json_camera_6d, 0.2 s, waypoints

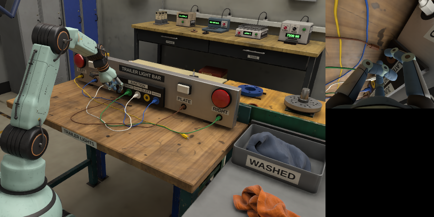R -255 -96 1545, 27 69 67, 65 -65 41, 32, tips 0 29 102, 19 10 147, -19 10 146. Base. Camera 1485, 4 -91 -42
{"arm": {"position": [-0.255, -0.096, 1.545], "rotation": [-0.716, -0.326, 0.617, 0.645, -0.646, 0.407], "gripper": 0.032, "thumb": [0.000, 0.029, 0.102], "index": [0.019, 0.010, 0.147], "middle": [-0.019, 0.010, 0.146]}, "base": [0.000, 0.000, 0.000]}

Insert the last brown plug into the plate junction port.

{"arm": {"position": [-0.261, -0.095, 1.539], "rotation": [-0.640, -0.344, 0.687, 0.712, -0.601, 0.362], "gripper": 0.031, "thumb": [0.000, 0.028, 0.102], "index": [0.018, 0.010, 0.146], "middle": [-0.018, 0.010, 0.146]}, "base": [0.000, 0.000, 0.000]}
